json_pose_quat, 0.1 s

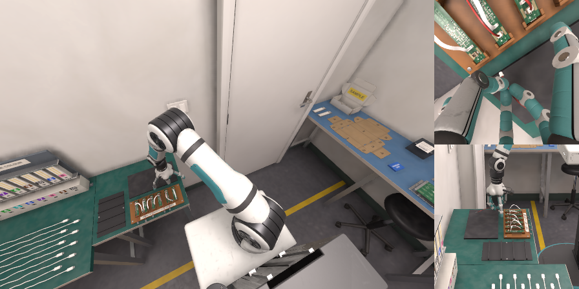R 540 263 844, 3 0 -100, 100 1 3, 4, tips 0 -9 142, 90 -29 145, 8 8 144, -6 7 143, -91 -30 144. Base. Camera 13 158 1731, 58 -26 -77, -40 -92 0
{"arm": {"position": [0.540, 0.263, 0.844], "rotation": [0.010, 0.704, 0.710, 0.010], "gripper": 0.004, "thumb": [0.000, -0.009, 0.142], "index": [0.090, -0.029, 0.145], "middle": [0.008, 0.008, 0.144], "ring": [-0.006, 0.007, 0.143], "little": [-0.091, -0.030, 0.144]}, "base": [0.000, 0.000, 0.000]}

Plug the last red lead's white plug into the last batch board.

{"arm": {"position": [0.541, 0.263, 0.845], "gripper": 0.002, "index": [0.090, -0.030, 0.145], "middle": [0.006, 0.008, 0.143], "ring": [-0.005, 0.007, 0.143], "little": [-0.089, -0.029, 0.145]}}
